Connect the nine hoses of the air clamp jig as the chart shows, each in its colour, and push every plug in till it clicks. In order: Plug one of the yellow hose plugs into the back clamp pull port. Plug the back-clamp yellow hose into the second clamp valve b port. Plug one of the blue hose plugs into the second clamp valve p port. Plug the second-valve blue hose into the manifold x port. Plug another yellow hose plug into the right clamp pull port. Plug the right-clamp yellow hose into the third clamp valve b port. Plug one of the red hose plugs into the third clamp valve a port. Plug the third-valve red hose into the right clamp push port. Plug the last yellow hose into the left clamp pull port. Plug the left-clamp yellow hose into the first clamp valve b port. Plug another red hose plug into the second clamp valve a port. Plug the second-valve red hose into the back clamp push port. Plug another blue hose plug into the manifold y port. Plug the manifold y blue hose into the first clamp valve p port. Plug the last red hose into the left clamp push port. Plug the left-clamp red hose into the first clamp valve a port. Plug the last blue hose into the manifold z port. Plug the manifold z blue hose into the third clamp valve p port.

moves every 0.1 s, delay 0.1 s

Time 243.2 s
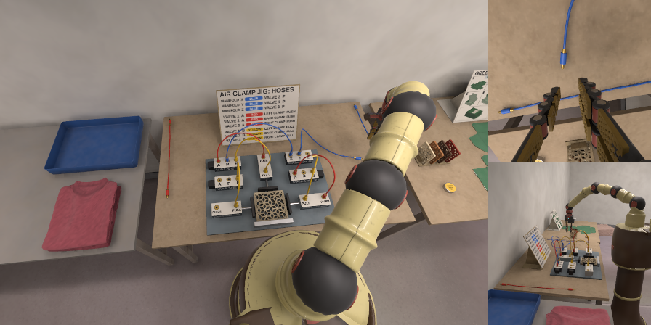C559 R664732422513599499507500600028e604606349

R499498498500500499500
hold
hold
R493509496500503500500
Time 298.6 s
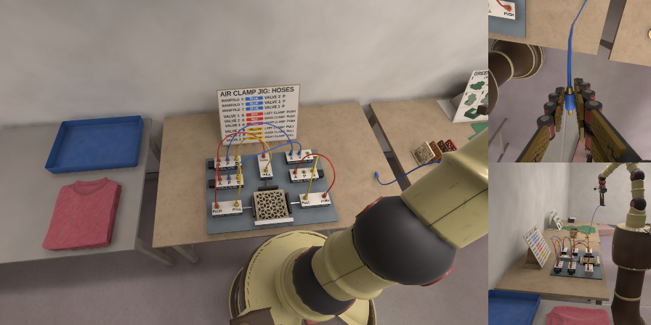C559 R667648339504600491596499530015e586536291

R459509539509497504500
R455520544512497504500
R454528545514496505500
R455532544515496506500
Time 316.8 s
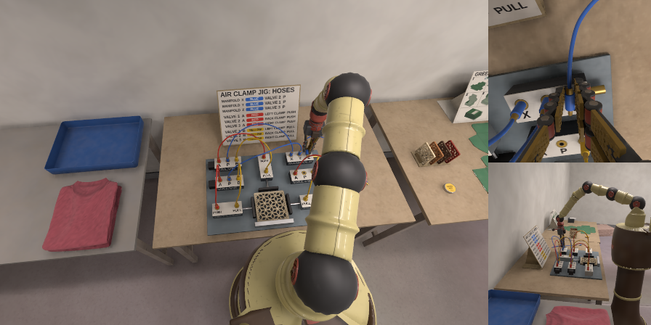C559 R587750424499599489600500495014e571602363

R498469500518490501500
R498475499519486501500
R497480499517484502500
R497485500515483503500
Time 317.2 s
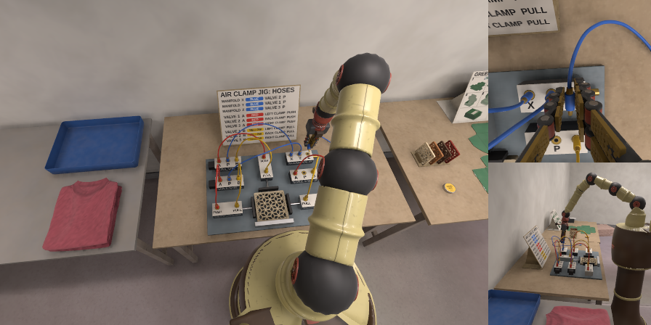C559 R587740425498599514599500514014e572585358

R498486501513485503500
R499487500511487503500
R498487499511488504500
R497487498512486505500
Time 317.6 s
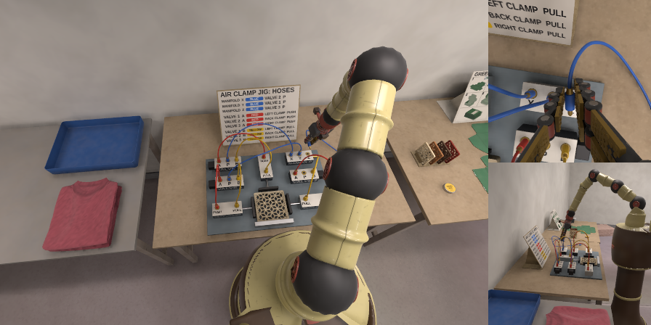C559 R586735425489595529594500533014e576580352

R496484499513484506500
R496483499514482507500
R496489498513484508500
R496497498512486508500
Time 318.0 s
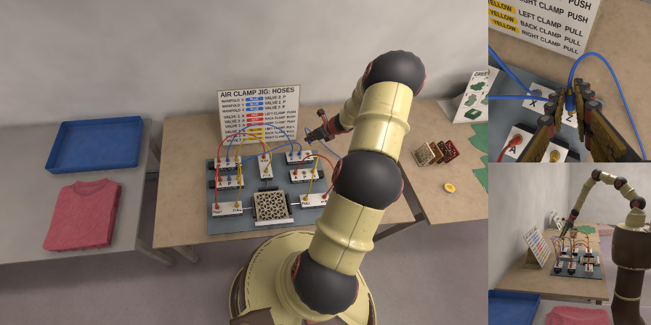C559 R585730425471586543583500555014e582579348

R497506498513483510500
R498514498514480512500
R499521497513482513500
R500524496510487511500
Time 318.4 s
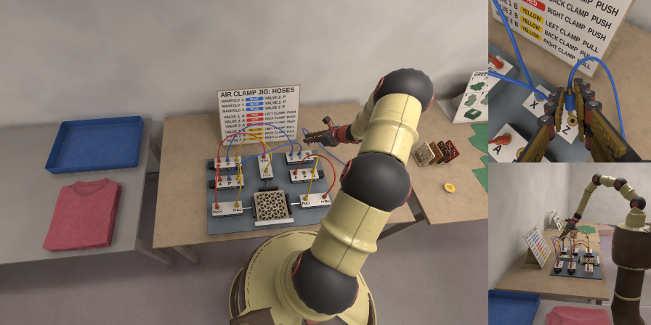C559 R584736425451573547569500572014e594593348

R499522496506493506500
R499517496503497502500
R499508497
R499502497
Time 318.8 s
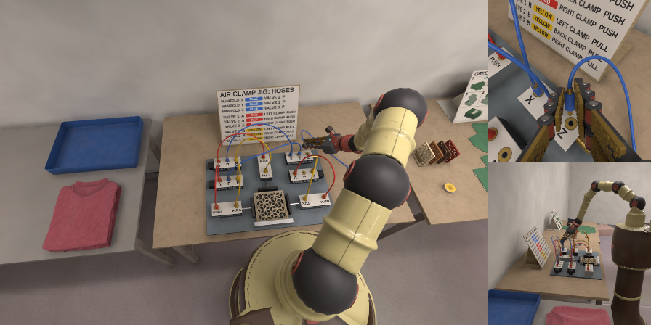C559 R584744424444568547564500577014e597604349

hold
hold
hold
R502506498
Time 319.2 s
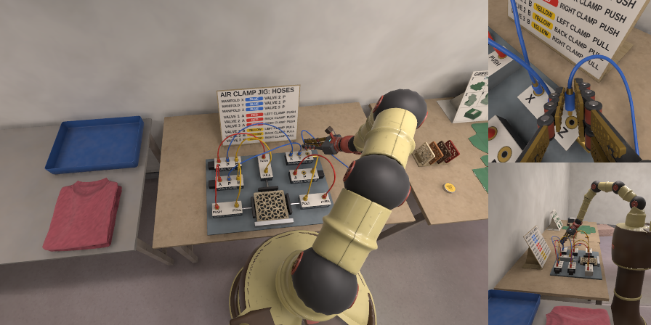C559 R584744424444568547564500577014e598604349

R505513496
R504516496
R502511498
R499506498
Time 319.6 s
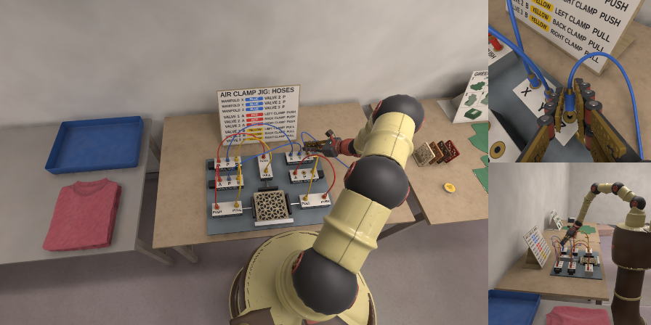C559 R586750423443568547564500577015e599610349

hold
hold
hold
R501500498
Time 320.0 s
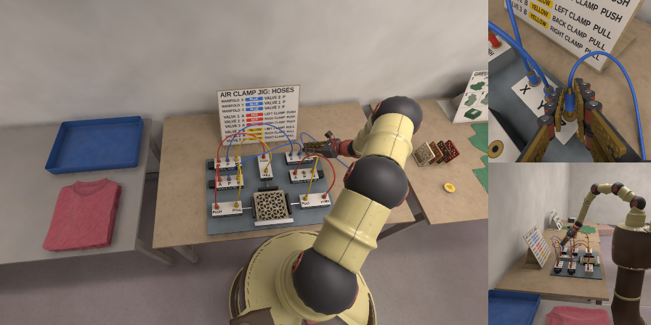C559 R586751423444568547564500577014e599610350

R503501496
R505500493
R508499490
R510500488
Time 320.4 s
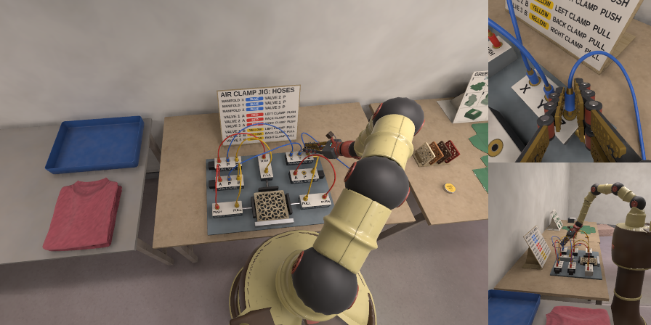C559 R588750422443567548564499577015e602611348

R510502488
R507506491
R502506495
R499506497
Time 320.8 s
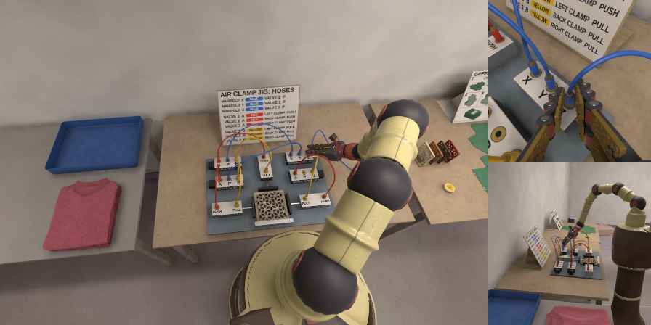C559 R590751420443567548564500577015e603611348

R498508497
R498509497
R497510498
hold
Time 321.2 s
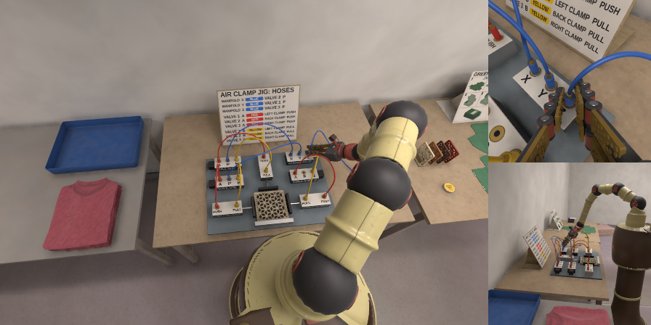C559 R590752421443567548564499577015e603613349

hold
hold
R499501499
R500497500
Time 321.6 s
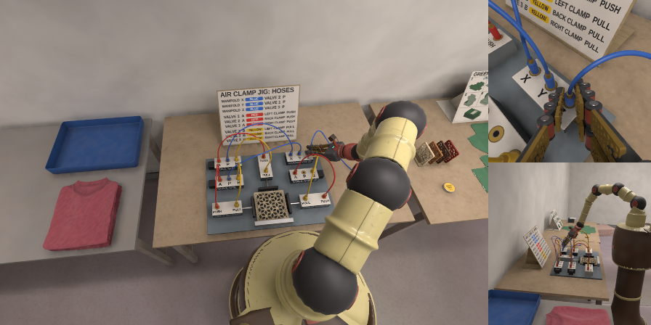C559 R590752421443568547564500577015e603612349

R500496500
hold
hold
hold
hold
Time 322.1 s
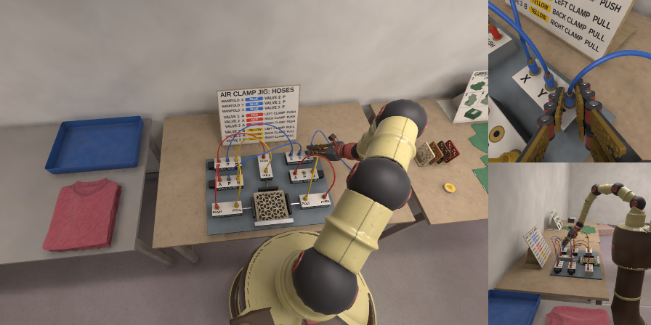C559 R590752420444568547564500577015e602611348

R501495500
hold
R501494500
hold
hold
R499498498500500500500
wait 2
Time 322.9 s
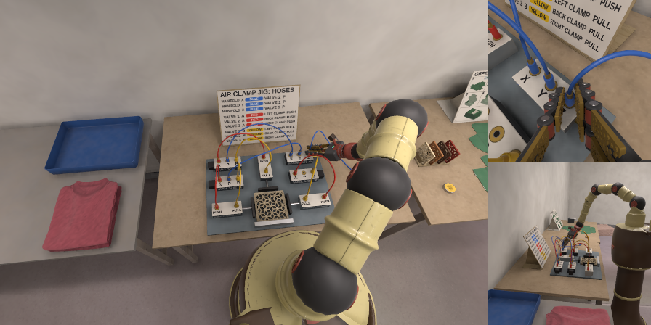C559 R590752420444568546564500577015e602611348

hold
R499498499
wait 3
R499498499500500500515
R499498499500500500513
hold
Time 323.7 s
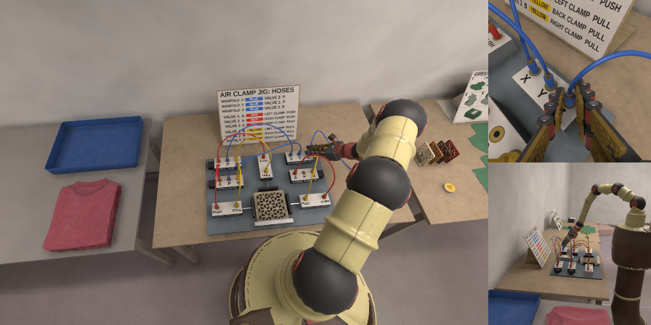C559 R590752420444569546564501577016e602611348

hold
hold
hold
R501496497501500500500
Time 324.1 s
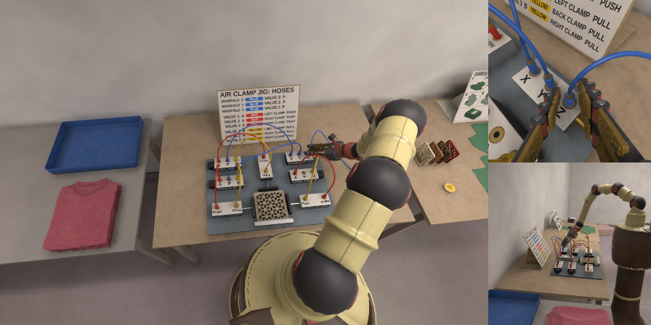C559 R590752420444568546564501577028e602611348

R508485492
R517472486
R526459480
R531453474499501498500
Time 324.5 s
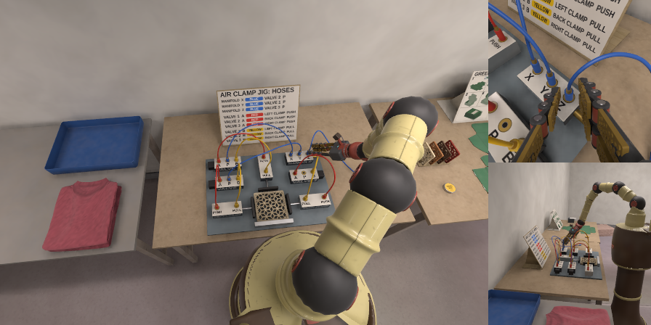C559 R596743415444568547564500577028e606603343

R535452471494502493500
R538456471488504488500
R545467472483505483500
R551478473480506480500
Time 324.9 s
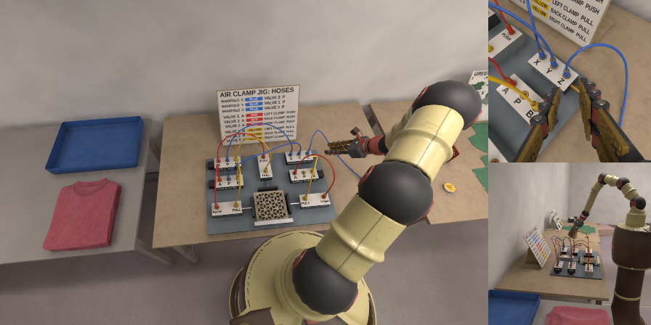C559 R615725403461584537569500572028e605581334

R557486475478507479500
R560489476478507479500
R560492476477507479500
R560494475477507479500
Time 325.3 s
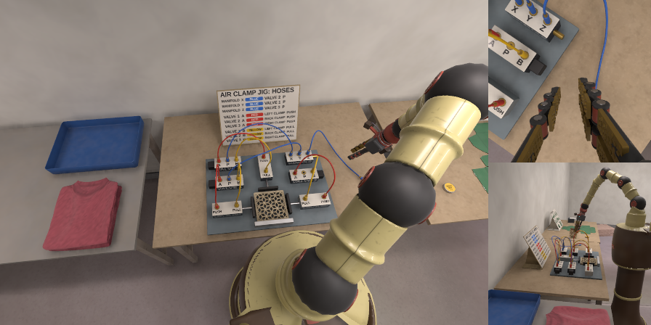C559 R636722393486598515576501565028e603573332

R558498475479506481500
R554503475482505484500
R542513479488504490500
R529522485494502494500
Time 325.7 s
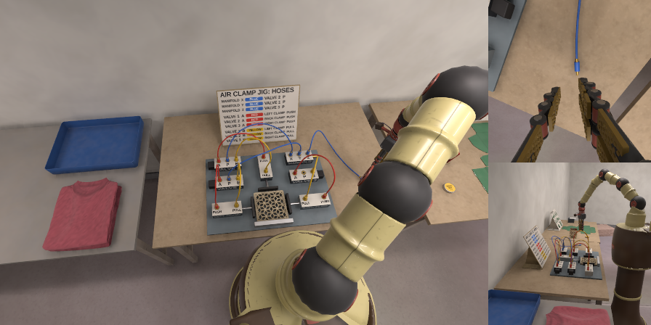C559 R658724384505599491581501559028e607579334

R516523491
R506519495
R500510498
R498504499
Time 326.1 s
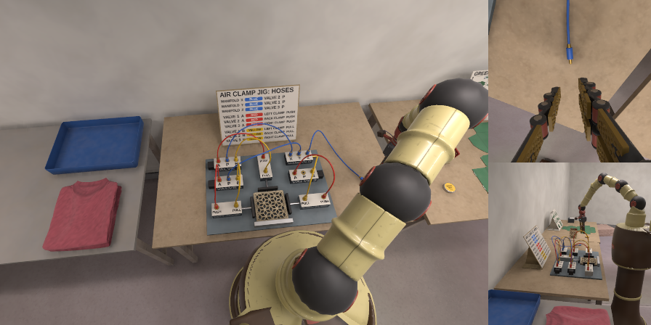C559 R661733381508599489581500558028e609586336

hold
hold
R495510506500499500500
R491521513500498500500
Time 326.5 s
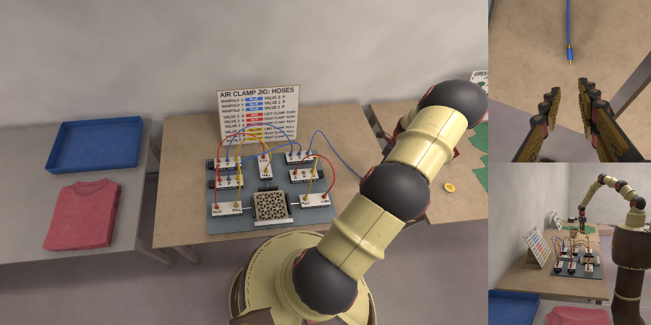C559 R661736384508599489581500559028e610587337

R489530515500497500500
R491529512501497500500
R494526506501498500500
R497520502
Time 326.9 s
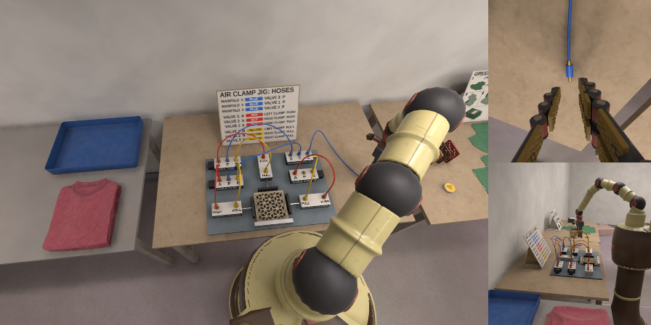C559 R658747388508599489579501562028e609598341

R499510499
hold
hold
R499498499500499500500
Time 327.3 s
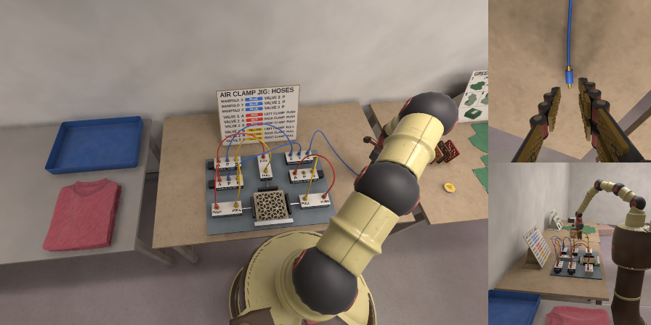C559 R658750388508599489579500562028e610601343

hold
hold
R498511501
R496525503
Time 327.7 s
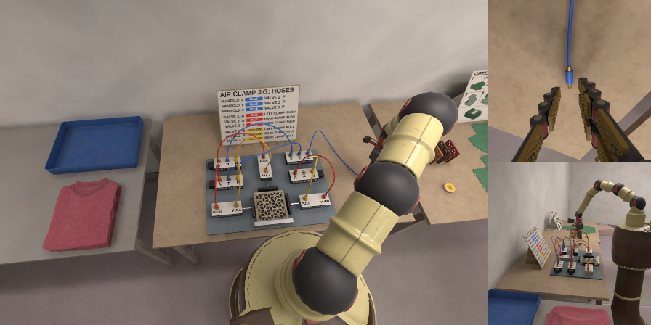C559 R658752389508599490578500563028e610602343

R494535503
R496533503
R497525501
R498516499
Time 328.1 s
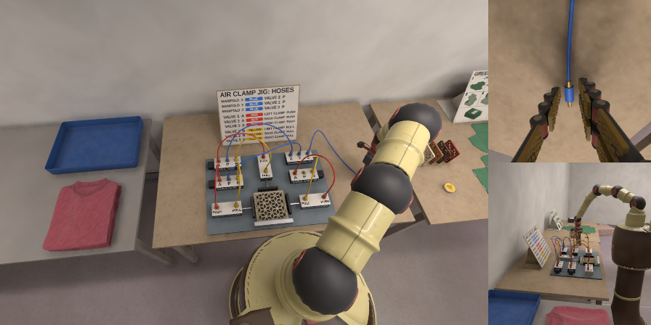C559 R656767390508599489578501562028e610614346

R499506499
R499501498
hold
hold
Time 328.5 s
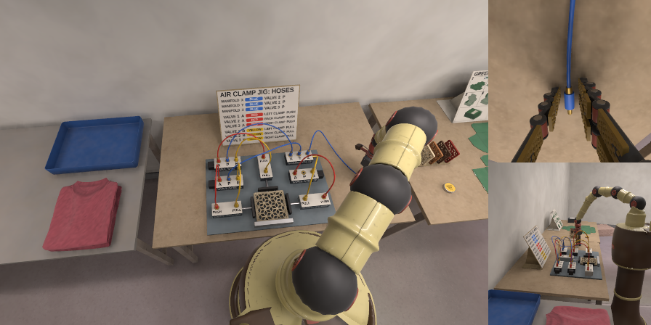C559 R656768390508599490578500563028e611616346

R499499498500500500472
hold
hold
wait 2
R499499498
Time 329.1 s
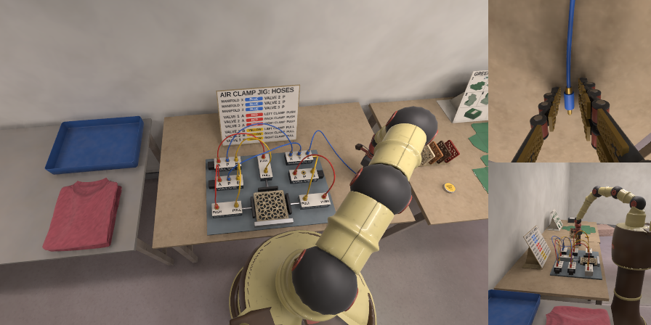C559 R656768390508599490578500562022e611616346

hold
hold
hold
hold
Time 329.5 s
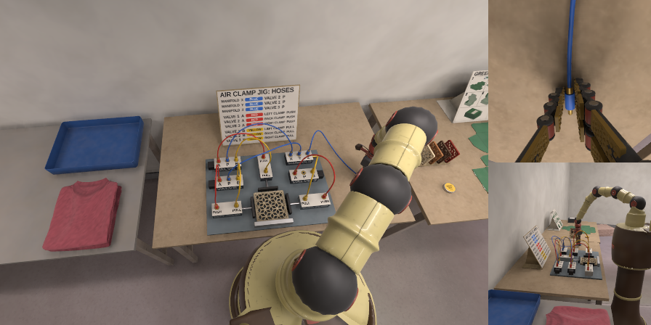C559 R656768390508599489578500563015e611616346

R499491499
R499477499
R499463501501497500500
R498456502501492500500
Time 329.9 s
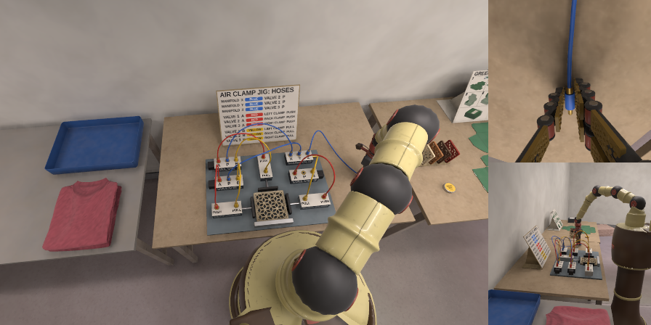C559 R656760390509599490577499564015e609609345

R495457504501484501500
R494459506501475502500
R493462508501469503500
R493464510501467504500
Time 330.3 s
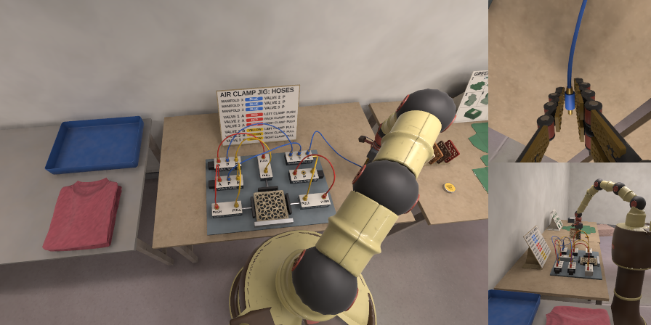C559 R654746392509599494558499582015e606594342

R491465511501466504500
R490465512501466504500
R489466513501466504500
R488467514500466504500
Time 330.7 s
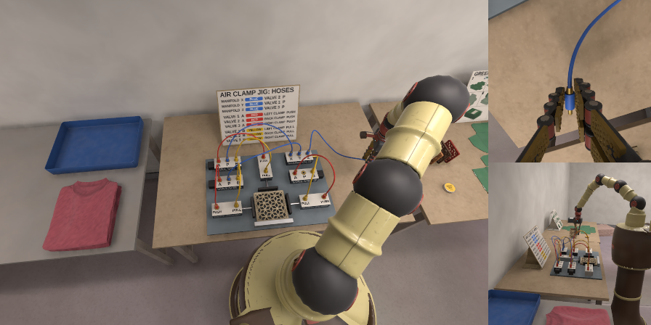C559 R651732398506600500512500599015e603584340

R487468515500466504500
R487468517499466503500
R486469517499467503500
R486470516499468503500
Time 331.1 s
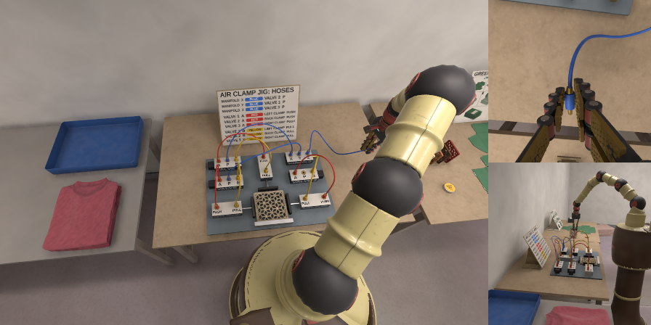C559 R646719405501600501464500593015e599579340

R485470518499473503500
R483468520499479502500
R474467521498486503500
R460465520496491504500
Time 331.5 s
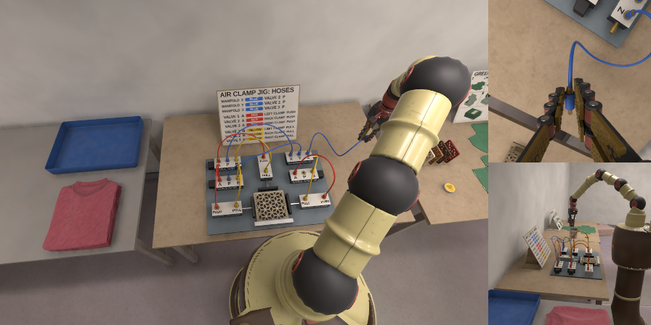C559 R639707413498600499434499575015e594575341

R449468518493493507500
R444470517489492510500
R445476513486491512500
R449484508486490512500
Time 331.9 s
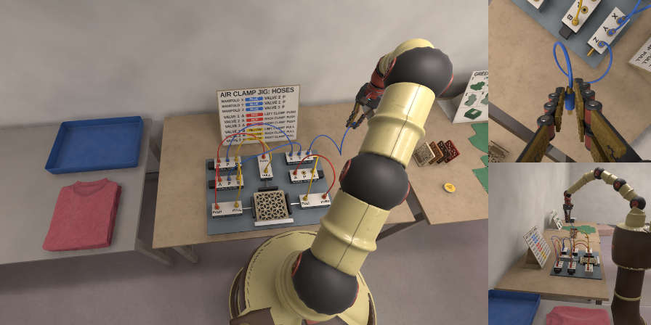C559 R616693422487598483424501565015e586578348

R454493502488491511500
R458501496489493509500
R463510490489493508500
R467520484488492508500
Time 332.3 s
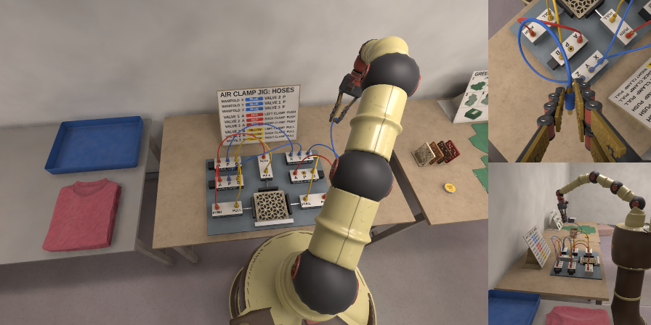C559 R600693422478592467417500556015e580587355

R472532477486491508500
R475544470483489509500
R478553464482488509500
R480556461483487508500
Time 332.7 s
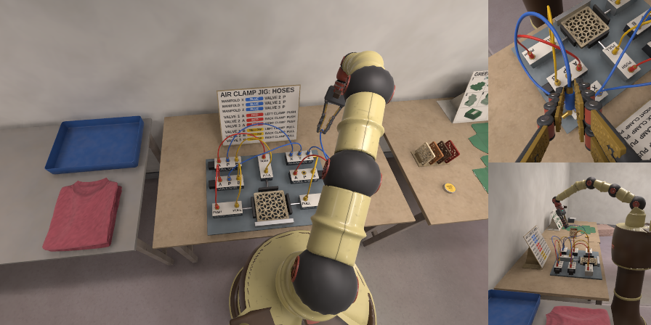C559 R589708413474579445410500543015e578606363

R482554459488487505500
R483552457494489502500
R486546460498492500500
R489539465500495500500
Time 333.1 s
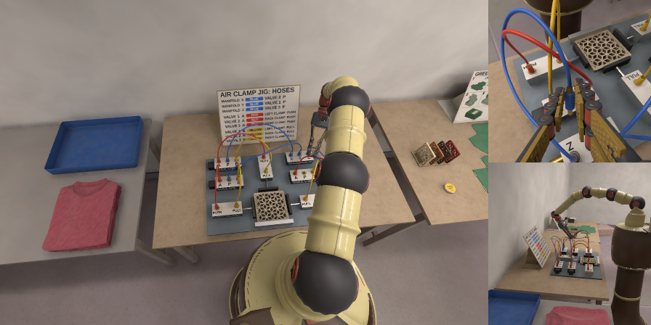C559 R582731396479568430404500528015e574617365

R492530473
R495521481
R497512488
hold
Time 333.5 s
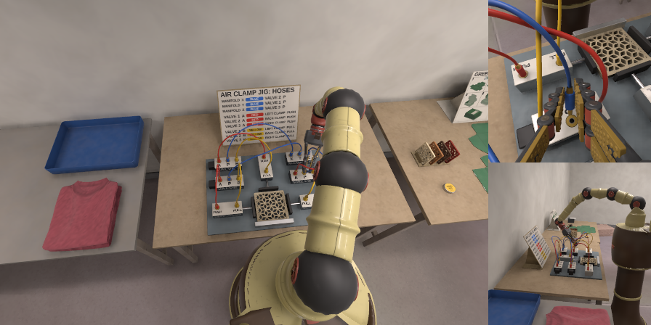C559 R579744386481568429403499525015e573619365

hold
hold
hold
hold
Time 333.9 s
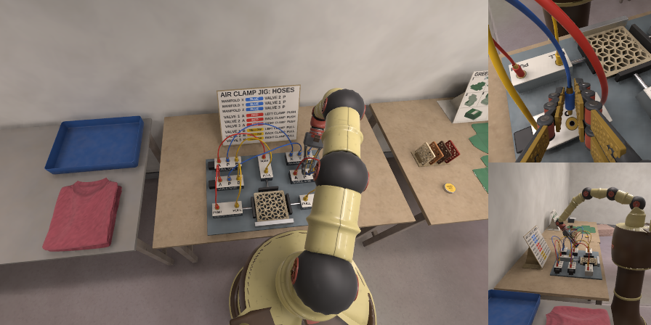C559 R579744386481568429403499525015e573619365

hold
hold
hold
hold
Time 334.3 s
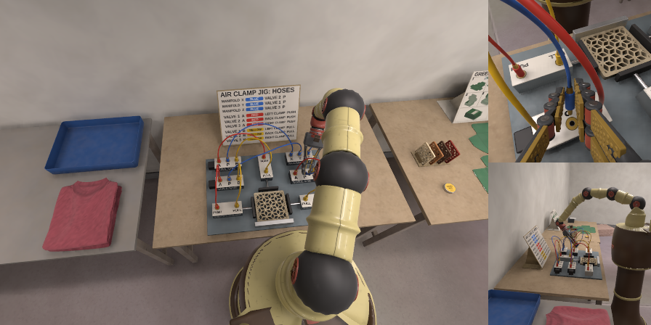C559 R579744386481568429403499525015e573619365

hold
hold
hold
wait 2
R499506503
